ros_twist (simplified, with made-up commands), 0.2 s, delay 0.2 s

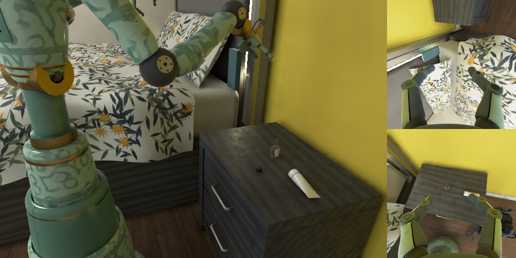R 402 -466 1026, 61 -36 -70, -51 -86 0, 46, tips 0 -29 96, 0 28 97. L 457 -21 1154, 54 -28 -79, -54 61 -58, 46, tips 0 29 97, 0 -28 97. Camera -406 -654 1180, 80 42 -44, 46 -89 0

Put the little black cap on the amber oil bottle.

right_twist: {linear: {x: 0.000, y: 0.000, z: 0.000}, angular: {x: 0.00, y: 0.00, z: 0.00}}
right_gripper: {position: 0.046}
right_thumb: {thumb_x: 0.000, thumb_y: 0.000, thumb_z: 0.000}
right_index: {index_x: 0.000, index_y: 0.000, index_z: 0.000}
left_twist: {linear: {x: 0.000, y: 0.000, z: 0.000}, angular: {x: 0.00, y: 0.00, z: 0.00}}
left_gripper: {position: 0.046}
left_thumb: {thumb_x: 0.000, thumb_y: 0.000, thumb_z: 0.000}
left_index: {index_x: 0.000, index_y: 0.000, index_z: 0.000}
